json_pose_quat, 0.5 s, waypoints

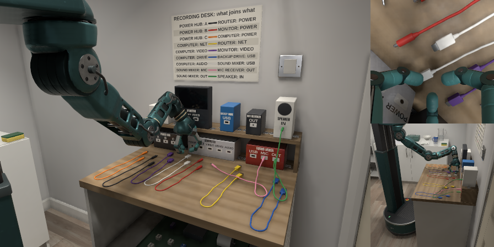R 590 193 30, 0 0 -100, -66 75 0, 31, tips 0 -24 136, 21 12 137, -21 12 137. Base. Camera -96 -536 430, 66 70 -26, 72 -69 -2
{"arm": {"position": [0.590, 0.193, 0.030], "rotation": [0.003, -0.352, 0.936, 0.000], "gripper": 0.031, "thumb": [0.000, -0.024, 0.136], "index": [0.021, 0.012, 0.137], "middle": [-0.021, 0.012, 0.137]}, "base": [0.000, 0.000, 0.000]}

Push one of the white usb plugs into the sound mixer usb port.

{"arm": {"position": [0.591, 0.189, 0.000], "rotation": [0.004, -0.350, 0.937, -0.002], "thumb": [0.000, -0.024, 0.137]}}
